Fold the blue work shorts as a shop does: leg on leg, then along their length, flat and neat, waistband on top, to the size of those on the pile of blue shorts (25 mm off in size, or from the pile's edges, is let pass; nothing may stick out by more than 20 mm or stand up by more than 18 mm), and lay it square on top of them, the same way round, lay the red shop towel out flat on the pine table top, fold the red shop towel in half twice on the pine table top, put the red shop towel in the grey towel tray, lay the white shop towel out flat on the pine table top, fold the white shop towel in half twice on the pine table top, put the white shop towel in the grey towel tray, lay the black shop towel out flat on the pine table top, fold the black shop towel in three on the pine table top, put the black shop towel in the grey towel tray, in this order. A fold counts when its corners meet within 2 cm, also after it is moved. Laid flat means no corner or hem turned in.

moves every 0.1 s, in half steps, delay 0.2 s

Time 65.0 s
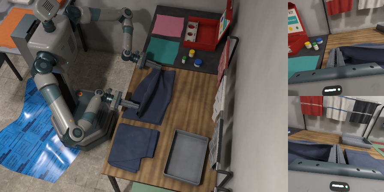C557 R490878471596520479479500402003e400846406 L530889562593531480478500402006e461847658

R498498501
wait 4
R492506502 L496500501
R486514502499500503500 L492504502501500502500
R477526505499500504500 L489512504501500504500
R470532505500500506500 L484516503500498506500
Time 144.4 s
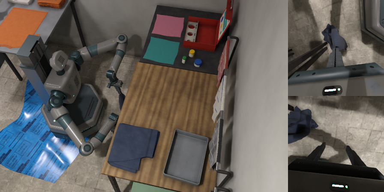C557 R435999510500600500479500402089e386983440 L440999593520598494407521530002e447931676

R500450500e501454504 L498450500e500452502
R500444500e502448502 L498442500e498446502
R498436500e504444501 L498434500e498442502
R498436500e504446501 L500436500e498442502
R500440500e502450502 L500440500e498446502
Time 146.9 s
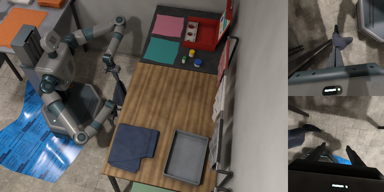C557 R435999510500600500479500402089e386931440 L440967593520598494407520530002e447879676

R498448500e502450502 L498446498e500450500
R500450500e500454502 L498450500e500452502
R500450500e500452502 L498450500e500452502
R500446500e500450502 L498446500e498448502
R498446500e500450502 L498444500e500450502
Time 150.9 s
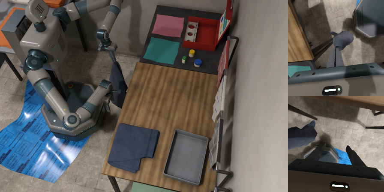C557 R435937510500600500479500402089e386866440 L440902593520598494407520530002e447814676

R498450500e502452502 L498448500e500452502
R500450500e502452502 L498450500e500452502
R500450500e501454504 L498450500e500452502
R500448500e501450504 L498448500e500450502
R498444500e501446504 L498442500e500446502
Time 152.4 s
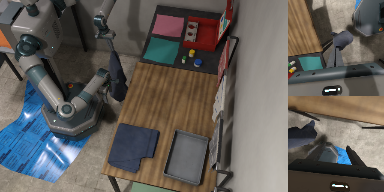C557 R435906510500600500479500402089e386835440 L440872593520598494407521530002e447784676

hold
hold
hold
hold
R498498500
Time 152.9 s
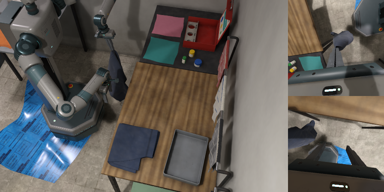C557 R435906510500600500479500402089e386835440 L440871593520598494407520530002e447784676

hold
hold
hold
hold
hold
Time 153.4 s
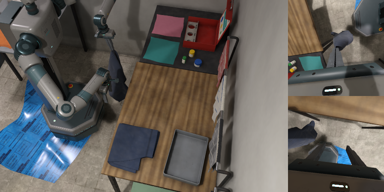C557 R435906510500600500479500402089e386835440 L440871593520598495407520530002e447784676

hold
hold
hold
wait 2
R498496498502502500500 L498494500498492502500
R495496495504506501500 L497490503498484502500
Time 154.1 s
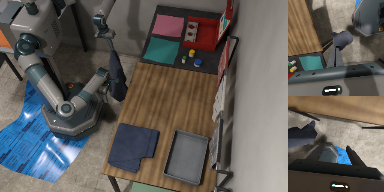C557 R435906510500600500479500402089e386835440 L440871593520598495407520530002e447784676

R494494491506508501500 L497484503497474505500
R492494490508510500497 L497480503497468505500
R492494490510510500500 L497478503495464507500
R492494490510510500500 L497478505495462507500e497488503
R492492490512510499500 L497476505495460507500
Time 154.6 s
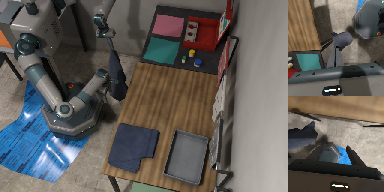C557 R434905508500600504475503403086e383834437 L440869593518598496403518516002e447783677

R492492490512510499500 L495474505495460507500
R491494488512512499500 L495474503495460507500
R491494488510512500496 L495474503495460507500
R492492490510512500500 L497472503497460507500
R492492490510510500497 L497472505497462507500
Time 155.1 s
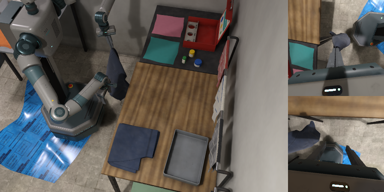C557 R433905506500599512467512406086e376834433 L439865594514599497402513487002e446781678

R492494492510510500500 L497472505497462507500
R492494492510510500500 L497472503495462507500
R490494494512510499500 L495470503495460507500
R490494492512510499497 L495470503495460507500
R490494492512512499500 L495468503495460507500e492482512
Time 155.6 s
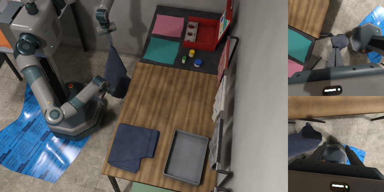C557 R431903504502598520459519411081e371833429 L439859595509600497410507458002e445778679

R492492493510512500500 L495470503495460507500e492482510
R492492493510512500500 L497468503495460507500
R493492495510510500497 L497468503495462507500
R490494494511510502500 L497468503496462509500
R491494496512510499500 L497468503495462507500
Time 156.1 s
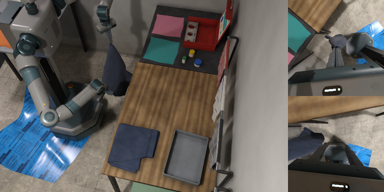C557 R430902502504596527453525415075e365833426 L438854595506600496423502436002e443775682

R491494496512510499500 L497466503495460507500
R491494496512510499497 L495466503495460507500
R493494497510512500500 L495466503495460507500
R494494499510512500500 L497466503495462507500
R492494500510512500500 L497466503497462507500
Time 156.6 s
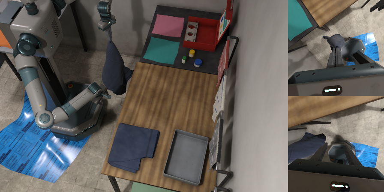C557 R428902501506594535447532421072e359832423 L438847596501600494444496417002e441772684

R492494500513510501500 L496464501496462509500
R492492500513512501500 L494464501496460509500
R494492501513512505497 L496464501494462511500e487484515
R492494502514514507500 L496464501495462513500e487482515
R495494503514514509500 L496464501493464516500
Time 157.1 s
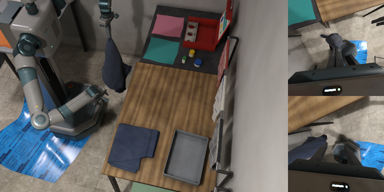C557 R427901501508591542440538429071e354832421 L438841596498600491470491405002e439769687

R492494502514514509500 L496462501493464516500
R492494502514514509500 L497462503493464514500
R492494502514516509500 L497460503493464514500
R492494502514516509497 L495460503493464514500
R492494502514516509500 L494458501493464516500
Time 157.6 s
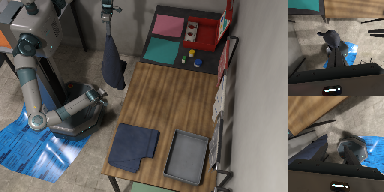C557 R426900501507586551430541441069e351832420 L437833596490598484499484401002e436767691

R493494504514514509500 L494458501493462516500
R493494504514514509500 L496458501493462516500
R492494502514514509500 L496458501491464516500
R494492501514516509500 L496456501491464516500
R492494502514516509500 L497454503491464516500
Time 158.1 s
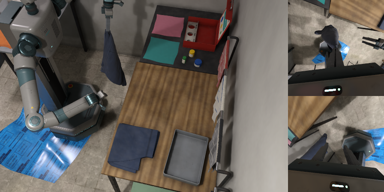C557 R425899502507581558423541452066e347832419 L437826596485596477524481405002e432766696

R492494502514514509500 L495454503493464514500
R492494502514514509497 L497456503493464514500
R492494502514514509497 L496454501493464516500
R492494502514516509500 L496454501493464516500
R492494502514516509500 L496452501493462516500e478484519
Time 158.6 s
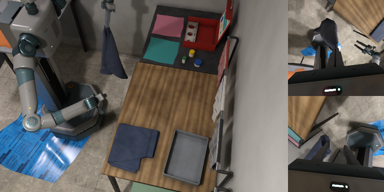C557 R424898502508576565415540465063e343832418 L436817596482593468550480416002e428765701

R492494502514514509500 L494452501493462516500
R491494504514514509500 L494450501493464514500
R491494504514514509500 L494452501491464516500
R493494504514516509500 L497450503491464514500
R492494502514516509500 L497450503491464516500
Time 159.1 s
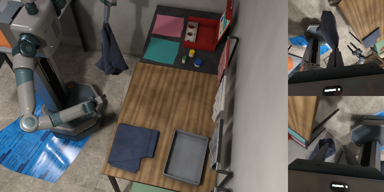C557 R422897502511569571410537478063e340832418 L436808596482589459572484433002e423762705

R492494502514516509500 L497448503493464516500
R490494500514514509497 L494448501493464516500
R490494502516514509500 L496448501493464516500
R492494502514514509500 L496448501493464514500
R493496504512512508500 L496456501492470512500
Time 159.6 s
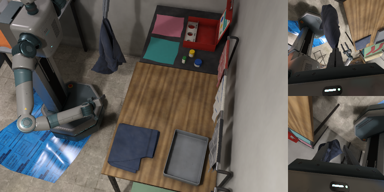C557 R421896502514563577406532492060e335832417 L435798597484585450589490455002e418760709

R494496501510510506500 L496466501494476510500
L496480501
hold
L498494500
hold
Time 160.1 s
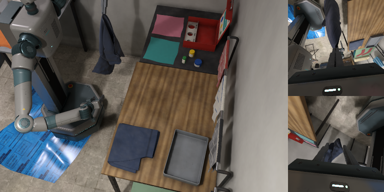C557 R420896503517557580404528501060e333832417 L435791597488582444596495472002e416759711

hold
hold
hold
L496498501
R497498503 L494498501
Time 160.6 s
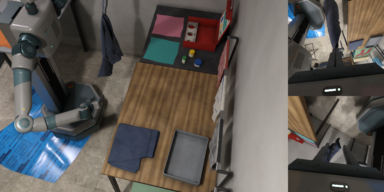C557 R420896503517557580404528501060e333832417 L435791597488582444596495472002e416759711

hold
hold
hold
hold
hold
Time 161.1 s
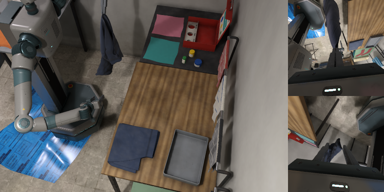C557 R420896503517557580404528501060e333832417 L435791597488582444596495472002e415759711

E504496
E516479
E531459
R498498500 E537450
E529461
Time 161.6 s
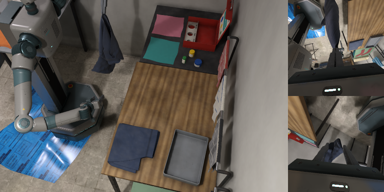C557 R420896503517557580404528501060e333832417 L435791597488582444596495472002e415759711

hold
hold
hold
hold
hold
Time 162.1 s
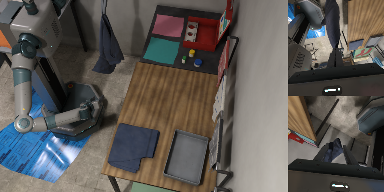C557 R420896503517557580404528501060e333832417 L435791597488582444596495472002e415759711

hold
hold
hold
hold
hold
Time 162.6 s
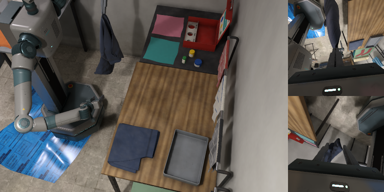C557 R420896503517557580404528501060e333832417 L435791597488582444596495472002e415759711

hold
hold
hold
hold
hold
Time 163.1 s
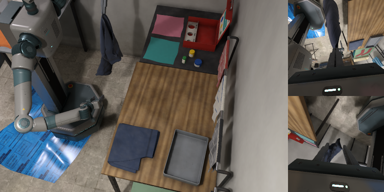C557 R420896503517557580404528501060e333832417 L435791597488582444596495472002e415759711

hold
hold
hold
hold
hold
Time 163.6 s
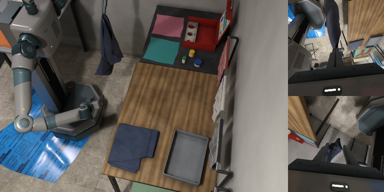C557 R420896503517557580404528501060e333832417 L435791597488582444596495472002e415759711

hold
hold
hold
hold
hold
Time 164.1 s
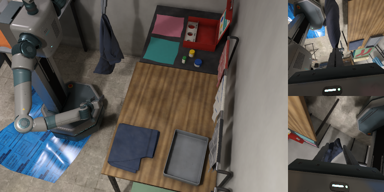C557 R420896503517557580404528501060e333832417 L435791597488582444596495472002e415759711

hold
hold
hold
hold
hold
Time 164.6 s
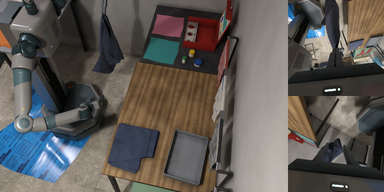C557 R420896503517557580404528501060e333832417 L435791597488582444596495472002e415759711

hold
hold
hold
hold
hold
hold
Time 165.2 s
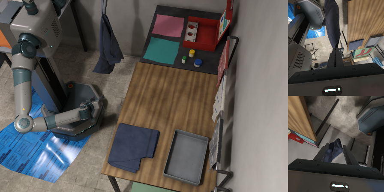C557 R420896503517557580404528501060e333832417 L435791597488582444596495472002e415759711

hold
hold
hold
hold
hold
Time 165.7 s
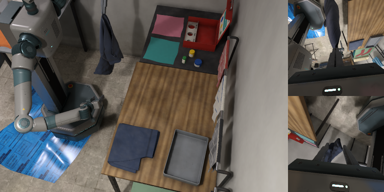C557 R420896503517557580404528501060e333832417 L435791597488582444596495472002e415759711

hold
hold
hold
hold
hold
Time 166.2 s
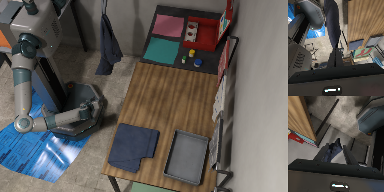C557 R420896503517557580404528501060e333832417 L435791597488582444596495472002e415759711

hold
R498494506506500502500
R499492512512502503500
R499488520518504505500
R500484526524504506500
R500482530529504508500
R502480530531504508500
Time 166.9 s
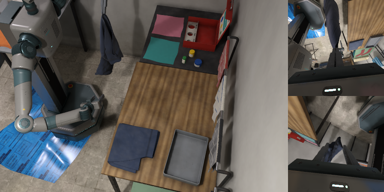C557 R420895505517552584403525504060e333834418 L435791597488582444596495472002e415759711

R500482530531506510500
R502480532531506508500e503530516
R500482532531506508500e503532516
R500480532531506508500e501534518
R500482530531506508500
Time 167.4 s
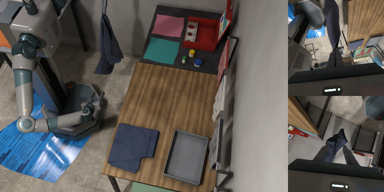C557 R420891511518534592402517512060e333841421 L435791597488582444596495472002e415759711

R500480532531504508500
R500480530529504508500
R500482530529504508500e494548530
R500484526524504506500e490548531
R499488520520504505500e488544529
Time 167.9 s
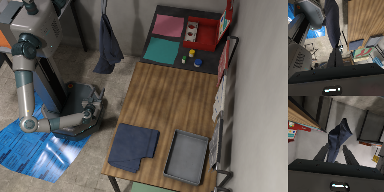C557 R421887517519515597402508518060e332849426 L435791597488582444596495472002e415759711

R499492512e493528518
Re497514510
hold
hold
hold
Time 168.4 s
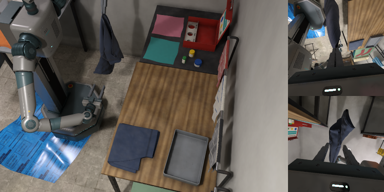C557 R421886520521505598402503521060e330854429 L435791597488582444596495472002e415759711

hold
hold
hold
hold
hold
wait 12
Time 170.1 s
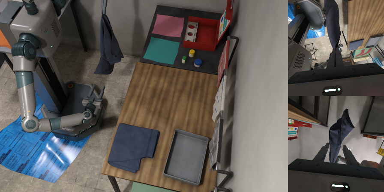C557 R421886520521505598402503521060e330854429 L435791597488582444596495472002e415759711

hold
hold
hold
hold
hold
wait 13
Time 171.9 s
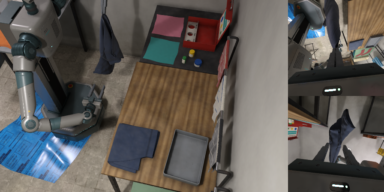C557 R421886520521505598402503521060e330854429 L435791597488582444596495472002e415759711

hold
hold
hold
hold
hold
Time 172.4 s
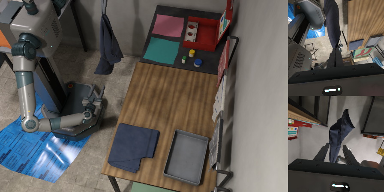C557 R421886520521505598402503521060e330854429 L435791597488582444596495472002e415759711

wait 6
R505492516500500502500
R514486533498500502500
R526478556
R533472572496500502497
R535468582496500502497
R538466586494500502500
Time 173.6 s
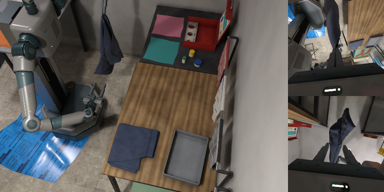C557 R424884526521506598402502521059e334856431 L435791597488582444596495472002e415759711

R538468586494500502500
R538468586494502502500
R538468586496502502500
R538466586496502502500
R538466586496500502500e586490523
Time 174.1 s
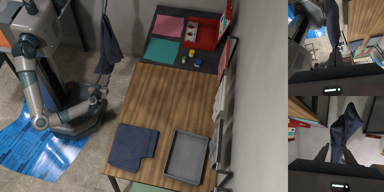C557 R432877544521510597402501521057e347858435 L435791597488582444596495472002e415759711

R537466584494500502500e588484522
R531472570e576484521
R523478553496500502500
R512488529
hold
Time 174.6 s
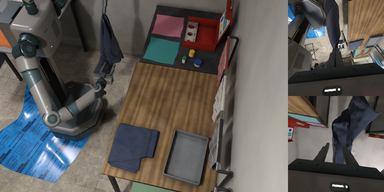C557 R440871561521513597402500521057e363855440 L435791597488582444596495472002e415759711

hold
R498496500
hold
hold
hold
hold
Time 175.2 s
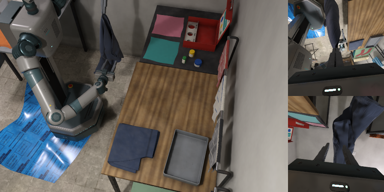C557 R441870563521514597402499521057e365855440 L435791597488582444596495472002e415759711

hold
hold
hold
R500500506500500500497
R503500516
R506500528
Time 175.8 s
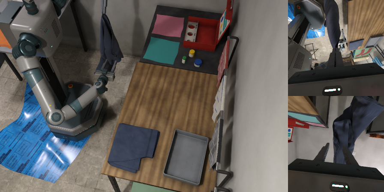C557 R441870564521514597402499521054e365855440 L435791597488582444596495472002e415759711

R506500538
R509500542
R509500544
R511500543
R509502544
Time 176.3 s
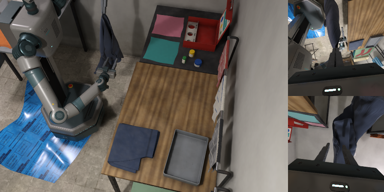C557 R443870571521514597402499521054e370856444 L435791597488582444596495472002e415759711

R509500544
R509500542
R506500536
R506500526
R501500516
